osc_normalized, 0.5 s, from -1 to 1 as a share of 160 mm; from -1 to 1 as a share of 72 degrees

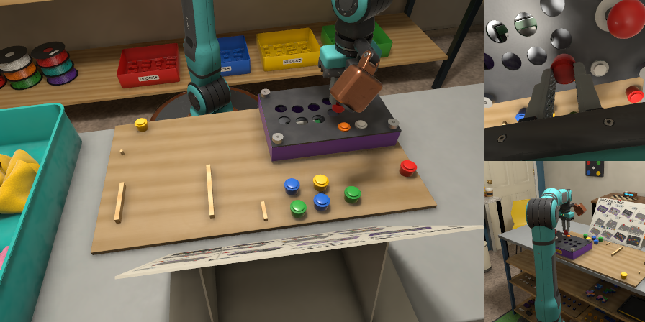R 631 132 137, 0 0 -100, 33 94 0, 23. Camera 1074 -308 610, -61 25 -75, 45 89 -6

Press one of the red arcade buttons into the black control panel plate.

[-0.048, 0.020, -0.065, 0.000, 0.000, 0.000, 0.80]
